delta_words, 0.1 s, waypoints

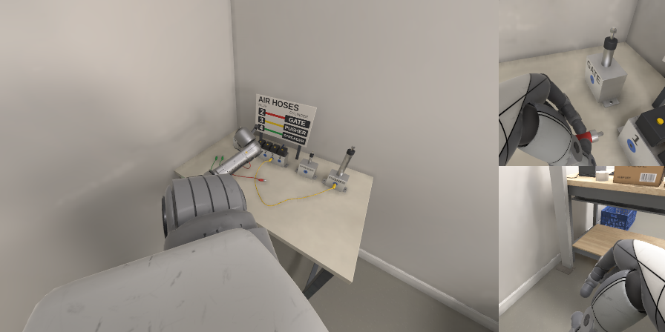R 518 573 -188, 20 82 54, 94 0 -34, 10, tips 17 32 122, 18 70 124, 7 47 80, -11 44 72. L -1 579 802, 47 82 33, 76 -18 -62, 0, tips 18 -40 122, 19 -62 123, 7 -49 68, -11 -47 60. Base. Head 70 41. Camera 1483, 0 66 75, 100 0 0

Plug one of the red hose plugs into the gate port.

R right 0 tipaway 0 open 1t499499500i500502500m500500500r500500500 L left 70 down 30 away 50 ccw 2t504475487i505523486m500500500r500500500 B500500500 E496501
